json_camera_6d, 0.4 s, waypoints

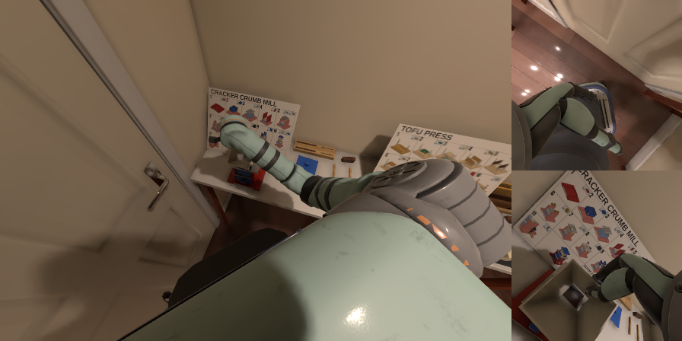R -39 -91 663, 2 54 84, 29 -81 51, 0, tips 13 31 104, 17 42 105, 3 41 105. L -262 526 784, 34 -39 85, 25 -84 -49, 81, tips 13 10 103, 18 -89 104, 3 -90 105. Base. Head -29 57. Camera 1562, 0 -54 -84
{"right": {"position": [-0.039, -0.091, 0.663], "rotation": [-0.957, -0.233, 0.175, 0.291, -0.810, 0.509], "gripper": 0.000, "thumb": [0.013, 0.031, 0.104], "index": [0.017, 0.042, 0.105], "middle": [0.003, 0.041, 0.105]}, "left": {"position": [-0.262, 0.526, 0.784], "rotation": [-0.906, -0.381, 0.185, 0.253, -0.837, -0.485], "gripper": 0.081, "thumb": [0.013, 0.010, 0.103], "index": [0.018, -0.089, 0.104], "middle": [0.003, -0.090, 0.105]}, "base": [0.000, 0.000, 0.000], "head": [-0.499, 0.999]}

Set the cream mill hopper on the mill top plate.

{"right": {"position": [-0.039, -0.092, 0.660], "rotation": [-0.957, -0.233, 0.174, 0.291, -0.810, 0.510], "gripper": 0.000, "thumb": [0.015, 0.052, 0.096], "index": [0.016, 0.031, 0.100], "middle": [0.004, 0.032, 0.101]}, "left": {"position": [-0.261, 0.526, 0.784], "rotation": [-0.906, -0.381, 0.185, 0.253, -0.837, -0.485], "gripper": 0.081, "thumb": [0.013, 0.010, 0.103], "index": [0.018, -0.089, 0.104], "middle": [0.003, -0.090, 0.105]}, "base": [0.000, 0.000, 0.000], "head": [-0.499, 0.999]}
